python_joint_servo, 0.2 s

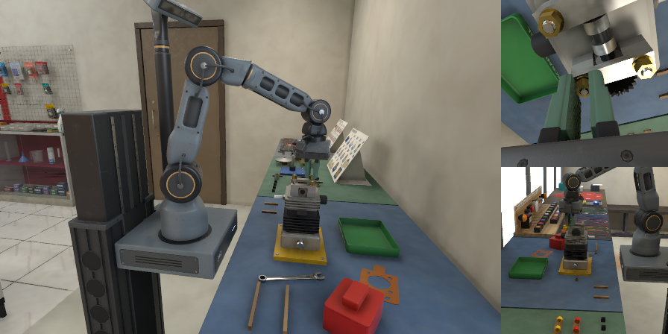R joints -18 7 109 -1 64 120, 431 122 229, 1 -1 -100, -98 20 -1, 12. Torso joints 520. Base. Camera 382 -715 456, -16 96 -25, 99 17 1
arm.servo_j([-0.323, 0.114, 1.906, -0.014, 1.120, 2.102])
arm.gripper.move(0.012)
torso.move(0.520)
base.move(0.000, 0.000, 0.000)

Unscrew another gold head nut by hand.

arm.servo_j([-0.318, 0.117, 1.902, -0.012, 1.123, 1.586])
arm.gripper.move(0.000)
